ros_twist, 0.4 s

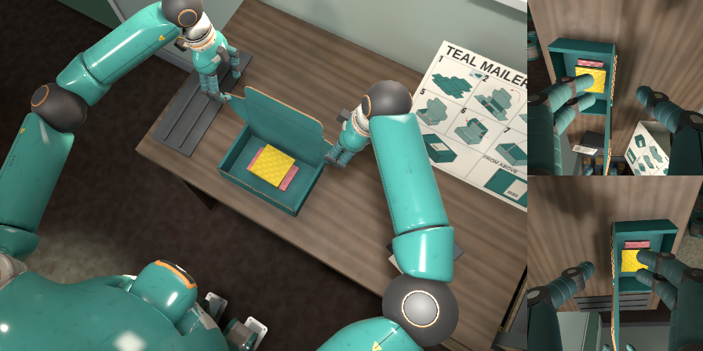R 576 -146 234, 1 22 -98, -100 2 -1, 45, tips 0 -31 145, 12 31 146, -12 30 147. L 588 143 235, 1 -22 -98, 100 3 0, 45, tips 0 32 146, 12 -30 147, -12 -30 147. Base. Camera 244 -221 1042, 23 22 -95, 50 -86 -8

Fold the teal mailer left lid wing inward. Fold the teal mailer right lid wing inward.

right_twist: {linear: {x: 0.003, y: 0.007, z: -0.036}, angular: {x: 0.00, y: 0.00, z: 0.00}}
right_gripper: {position: 0.035}
right_thumb: {thumb_x: 0.000, thumb_y: 0.013, thumb_z: 0.000}
right_index: {index_x: 0.000, index_y: -0.011, index_z: 0.000}
right_middle: {middle_x: 0.000, middle_y: -0.012, middle_z: 0.000}
left_twist: {linear: {x: -0.004, y: -0.002, z: -0.036}, angular: {x: 0.00, y: 0.00, z: -0.07}}
left_gripper: {position: 0.034}
left_thumb: {thumb_x: 0.000, thumb_y: -0.013, thumb_z: 0.000}
left_index: {index_x: 0.000, index_y: 0.014, index_z: -0.001}
left_middle: {middle_x: 0.000, middle_y: 0.013, middle_z: 0.000}
cmd_vel: {linear: {x: 0.000, y: 0.000}, angular: {z: 0.000}}
